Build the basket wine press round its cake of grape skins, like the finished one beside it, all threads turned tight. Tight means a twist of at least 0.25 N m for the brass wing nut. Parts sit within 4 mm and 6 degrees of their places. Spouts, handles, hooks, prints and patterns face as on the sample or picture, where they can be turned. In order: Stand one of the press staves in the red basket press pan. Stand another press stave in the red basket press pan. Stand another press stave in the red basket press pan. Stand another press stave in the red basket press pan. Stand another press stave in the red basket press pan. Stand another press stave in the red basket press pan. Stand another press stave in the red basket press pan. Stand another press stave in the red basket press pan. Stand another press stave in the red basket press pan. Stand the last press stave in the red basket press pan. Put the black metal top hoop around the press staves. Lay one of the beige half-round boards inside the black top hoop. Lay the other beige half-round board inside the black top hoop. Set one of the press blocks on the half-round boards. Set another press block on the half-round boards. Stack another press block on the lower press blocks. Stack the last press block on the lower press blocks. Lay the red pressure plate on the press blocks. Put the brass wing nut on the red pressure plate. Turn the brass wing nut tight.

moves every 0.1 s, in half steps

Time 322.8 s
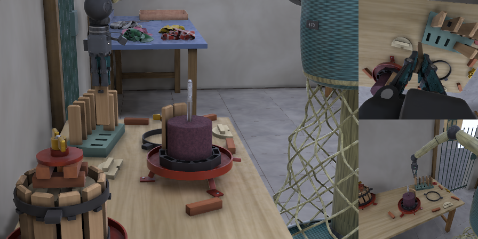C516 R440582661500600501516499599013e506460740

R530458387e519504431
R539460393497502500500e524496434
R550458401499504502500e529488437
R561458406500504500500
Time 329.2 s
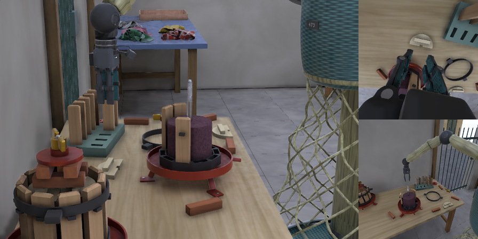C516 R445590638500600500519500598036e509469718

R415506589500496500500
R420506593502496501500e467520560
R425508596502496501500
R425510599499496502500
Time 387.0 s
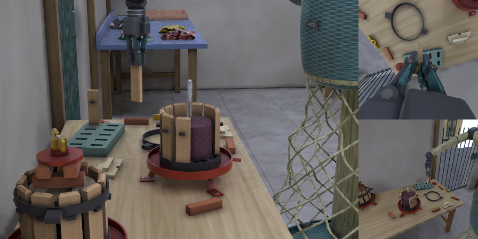C516 R468573700499600500439499421013e505461801

R607458438501540498500e518444457
R603458430501542498500
R594458422500544497500
R587458414498542499500e521446422
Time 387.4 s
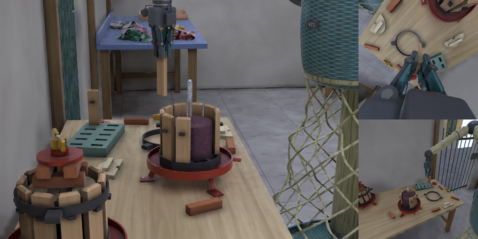C516 R489564686500600500417500443013e509448789

R578458406498542499500e522450413
R570458400500544500500e526454404
R560458393501544498500
R554458389498544499500
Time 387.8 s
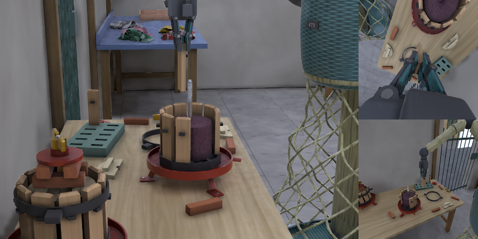C516 R505555665500600501404500473013e515437769

R549458385498542499500e534468396
R546460386498542499500e534474396
R543466391498540499500e536480400
R540470394499536502500e539484406
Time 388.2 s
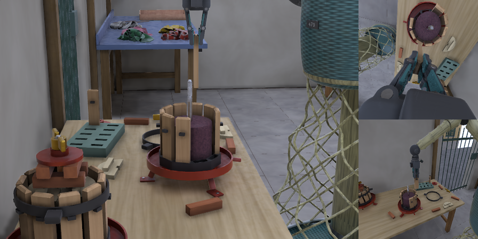C516 R515546640501600501400501504013e523431746

R538482404499530502500
R535496412498528499500
R531516424498524499500
R525534437499522502500e518516429
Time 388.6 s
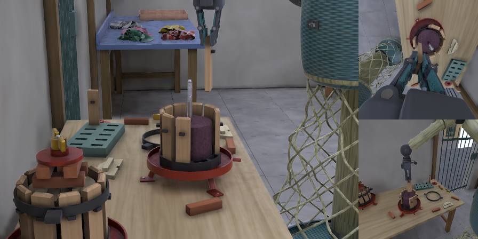C516 R522546621501600501403500526013e530431727

R518554449499520502500
R516572460498520499500
R511592474498522499500
R505604486499524502500e502540445
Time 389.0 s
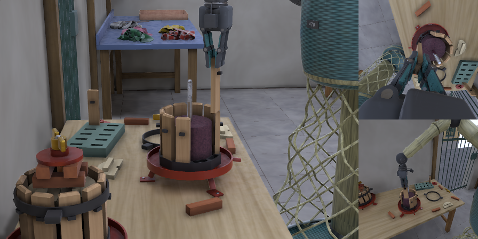C516 R526561612501600500409500541013e532438713

R502610494499522502500
R501608498500518500500
R500588503500512500500
R499558502499506502500
